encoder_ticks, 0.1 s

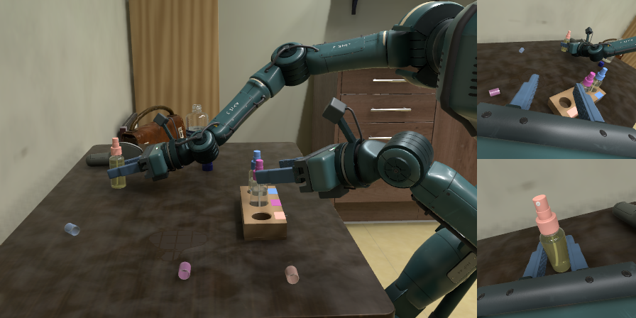R joints 81 35 -121 62 -11 -38 -51, 738 -347 769, 95 -19 -26, -20 -98 -1, 31. L joints 15 23 -23 124 -134 51 -11, 475 36 870, 62 -74 -27, -76 -65 0, 58. Torso joints 268. Base. Camera 693 735 1111, -21 -93 -29, -98 22 0
2970,2451,673,2754,1921,1613,1469,31,2216,2309,1782,3461,523,2632,1925,58,268,0,0,2048

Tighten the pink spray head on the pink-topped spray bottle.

2970,2451,673,2754,1921,1614,1469,23,2216,2309,1782,3461,523,2632,1925,58,268,0,0,2048
